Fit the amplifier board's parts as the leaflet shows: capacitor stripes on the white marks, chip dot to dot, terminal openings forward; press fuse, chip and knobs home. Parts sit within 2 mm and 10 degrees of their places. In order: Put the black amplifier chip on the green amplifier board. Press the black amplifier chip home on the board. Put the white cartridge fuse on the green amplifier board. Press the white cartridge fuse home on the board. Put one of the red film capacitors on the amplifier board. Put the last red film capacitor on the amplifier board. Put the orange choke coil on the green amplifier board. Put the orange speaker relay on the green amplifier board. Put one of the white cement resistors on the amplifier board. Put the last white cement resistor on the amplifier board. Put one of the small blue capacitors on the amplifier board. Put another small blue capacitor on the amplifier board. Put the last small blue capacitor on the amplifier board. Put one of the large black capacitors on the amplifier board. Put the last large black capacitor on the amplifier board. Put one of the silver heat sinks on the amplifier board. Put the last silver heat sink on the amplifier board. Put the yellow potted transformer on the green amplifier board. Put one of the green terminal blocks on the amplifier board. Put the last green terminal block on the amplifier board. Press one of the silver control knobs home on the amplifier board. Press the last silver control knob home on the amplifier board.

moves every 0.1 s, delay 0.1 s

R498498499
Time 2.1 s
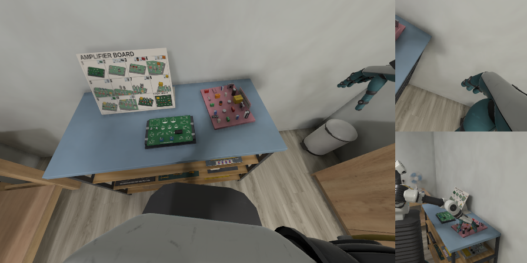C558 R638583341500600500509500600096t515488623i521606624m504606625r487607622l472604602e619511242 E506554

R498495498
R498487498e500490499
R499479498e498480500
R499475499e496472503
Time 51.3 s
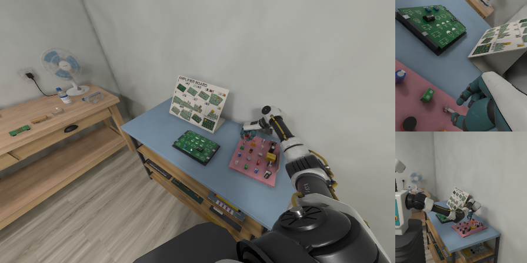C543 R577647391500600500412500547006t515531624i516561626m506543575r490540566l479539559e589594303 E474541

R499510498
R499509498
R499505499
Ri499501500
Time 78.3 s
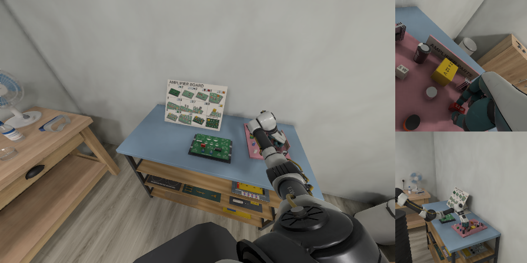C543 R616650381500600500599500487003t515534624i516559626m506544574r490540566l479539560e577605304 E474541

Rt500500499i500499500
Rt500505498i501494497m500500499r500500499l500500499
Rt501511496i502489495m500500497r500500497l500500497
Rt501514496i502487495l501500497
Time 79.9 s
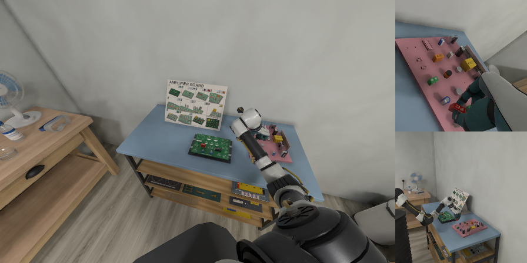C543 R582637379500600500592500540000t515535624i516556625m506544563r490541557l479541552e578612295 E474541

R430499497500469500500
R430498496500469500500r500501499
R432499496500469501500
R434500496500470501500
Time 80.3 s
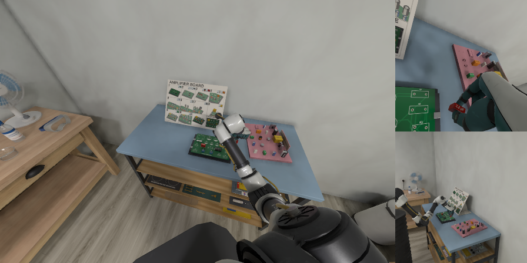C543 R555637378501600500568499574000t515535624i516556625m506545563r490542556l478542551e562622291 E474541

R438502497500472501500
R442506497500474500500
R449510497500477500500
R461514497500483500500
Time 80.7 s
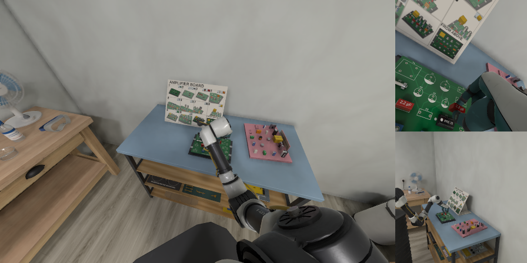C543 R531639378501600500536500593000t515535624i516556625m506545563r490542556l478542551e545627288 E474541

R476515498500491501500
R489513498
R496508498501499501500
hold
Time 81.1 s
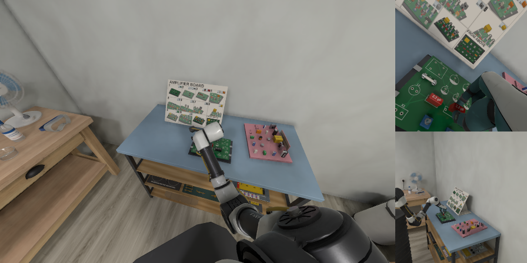C543 R523644377500600499525500597000t515535624i516556625m506545563r490542556l478542551e537629284 E474541

hold
hold
R500499499501502500500
R500500499501504500500
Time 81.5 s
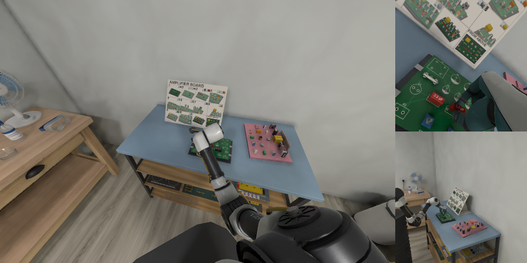C543 R523645377500600500525500597000t515535624i516556625m506545563r490542556l478542551e537630283 E474541

R499502499501504499500
R499502499
R499502499
R500502498
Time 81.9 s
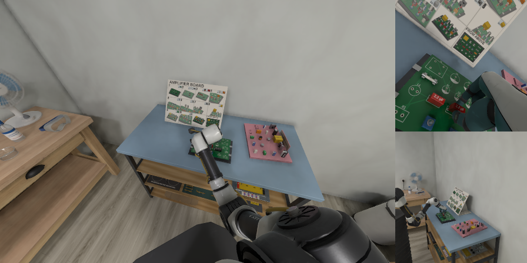C543 R523646377501600501529499596000t515535624i516556625m506545563r490542556l478542551e536630282 E474541

R500503498
R499504499
R499503499
hold
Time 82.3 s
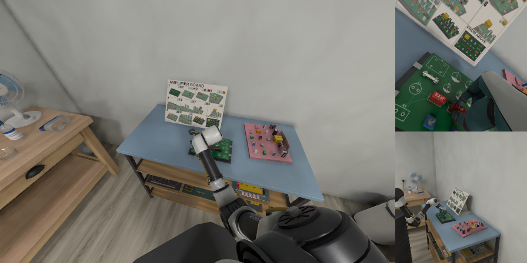C543 R523648377501600501529498596000t515535624i516556625m506545563r490542556l478542551e536630282 E474541

hold
R500499499t501506498i501494498
Rt500499500i500499500
Rt500498500i500502500
Rt500496500i500504500
Rt500492500i499510500m500500502r500499502l500499501
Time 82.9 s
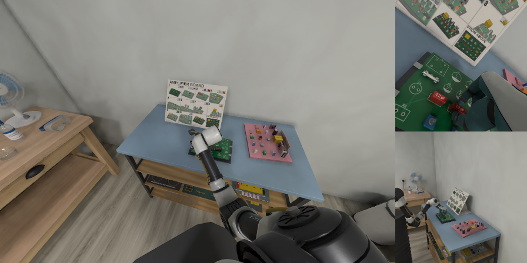C543 R523648377500600501529498596003t515533624i516558625m506545563r490542556l478542551e537630281 E474541

R499498499t500492500i499510500m500498507r500497503l501497503
Rt500495500i499507500m500499504r500499506l500498505
Rm500499506r500500504l500499503
Rm500500505r500499503l500500502
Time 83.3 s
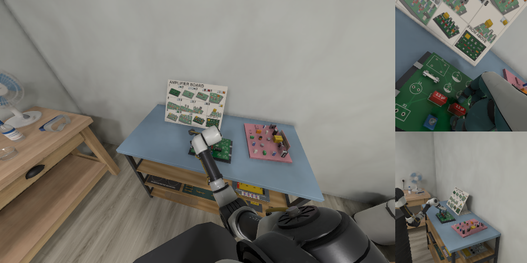C543 R523648377501600501529499596015t515526624i515568625m506544568r490540561l478539555e536630281 E474541

Rm500500505r500500502l501500502
Rr500500502
R500497499m500500502r500500502l500500502
R500492499r500500502l500500502
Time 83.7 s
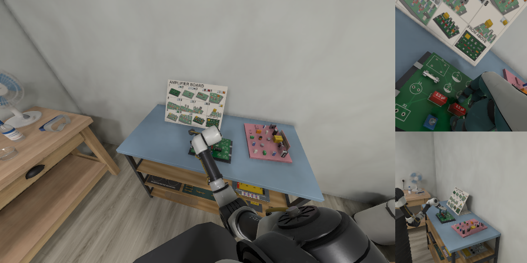C543 R523648377501600501529499596016t515525624i515568625m506544573r491540564l479539557e536630281 E474541

R500484499
R508476501500502500500r499500502l500500502
R523471505500506500500l500500501
R541475510500511500500
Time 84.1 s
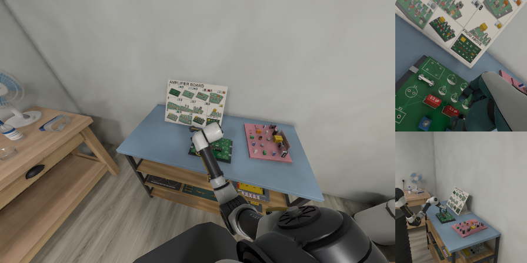C543 R525642378500600501530499595016t515525624i515568625m507543574r490540566l479539559e537629283 E474541

R555486513500514500500
R564495515499517500500
R567498516500518500500
R566497516500518500500
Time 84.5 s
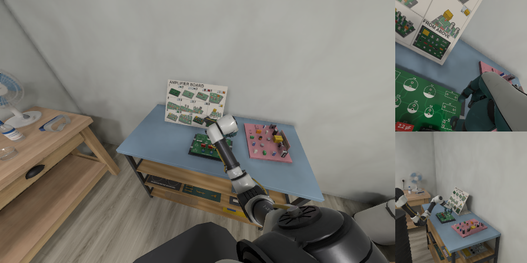C543 R546638383500600500549500587016t515525624i515568625m507543574r490540566l478539560e553625291 E474541

R564497515500517500500
R565497515500517500500
R565498516500517500500
R564499515500517500500
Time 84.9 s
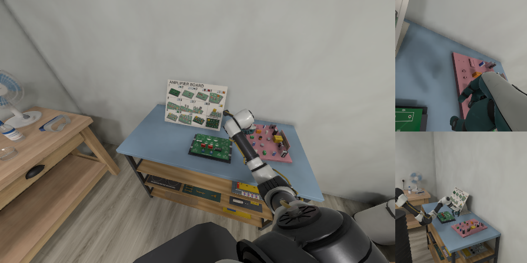C543 R572638390500600500567500574016t515525624i515568625m507543574r490540566l478539560e571616295 E474541

R560499514500516499500
R556501513501515499500
R550503512501513499500
R540507509501510499500
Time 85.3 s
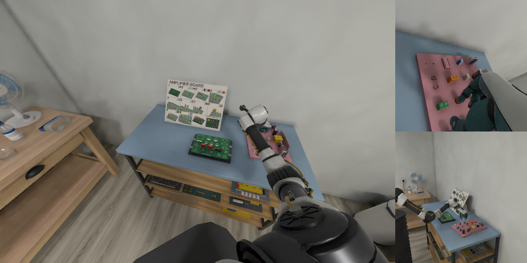C543 R595639396500600500582500558016t515525624i515568625m507543574r490540566l478539560e578607301 E474541

R526511506500506500500
R513510502
hold
hold
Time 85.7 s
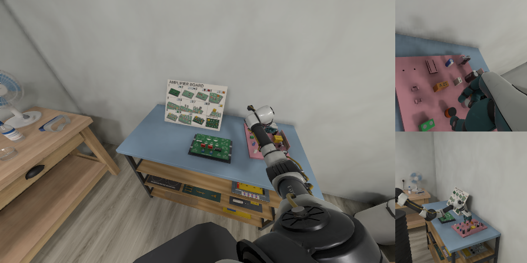C543 R605643398499600499586501552016t515525624i515568625m507543574r490540566l478539560e577604304 E474541

R499498499
hold
hold
R499502499
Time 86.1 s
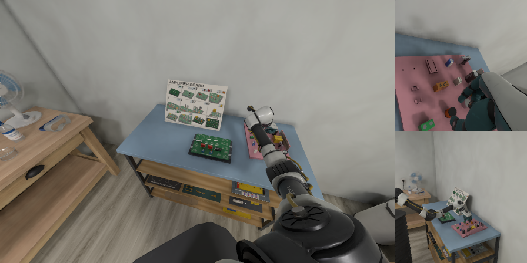C543 R605643398500600500586501552016t515525624i515568625m507543574r490540566l478539560e577604304 E474541

R498506498
R498510498
R499510498
R499510498
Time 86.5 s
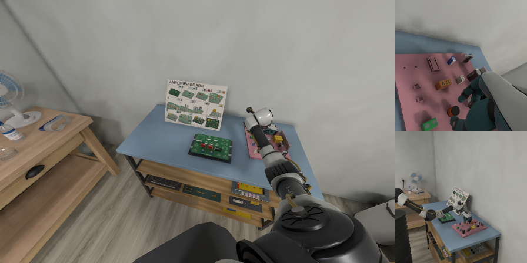C543 R604646398500600500586500552016t515525624i515568625m507543574r490540566l478539560e576605304 E474541

R499508498
R499505498
R500501499
hold
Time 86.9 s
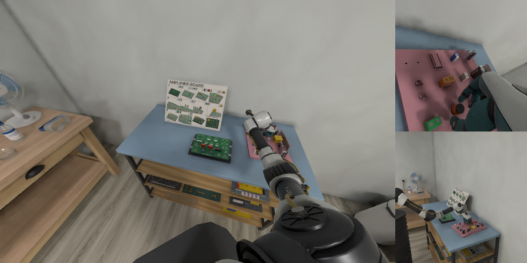C543 R604650398500600500586501552016t515525624i515568625m507543574r490540566l478539560e575606304 E474541

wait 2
Rt500504500i500495500
hold
Rt500504500i500495500
Rt500503500i500495500
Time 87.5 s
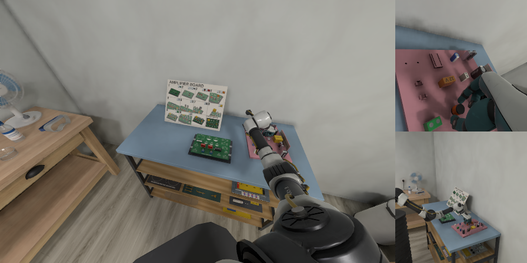C543 R604650398500600500586500552011t515528624i515565625m507543574r490540566l478539560e575606304 E474541

Rt500503500i500495500
Rt500503500i501495500
Rt500499500i500498499
Rt501505499i501494498m500500499r500501499l500500499
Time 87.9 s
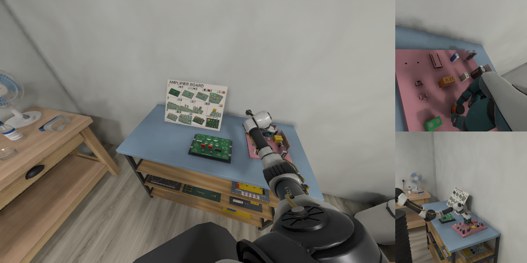C543 R604650398500600500586500552007t515531624i515561626m507544574r490540566l478539560e575606304 E474541

Rt501511497i502489496m500500497r500500497l501500497
Rt501515496i502487496
R500493498m500500497r500500497l501501497
R499485498i502487496m500500497r500500497l501501497
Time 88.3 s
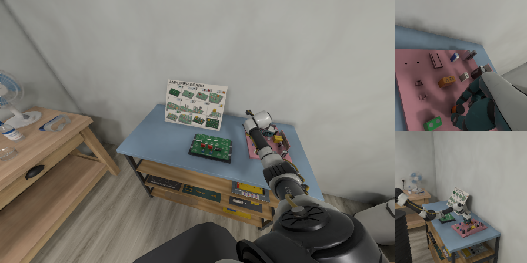C543 R604650398500600500586500552005t515531624i516559625m507544572r490540564l479539557e575606304 E474541

R500478498m500500497r500500497
R500476498t502514496m500500497r500500497l500500498
R500480499m500500497r500501497l500500498
R499488499
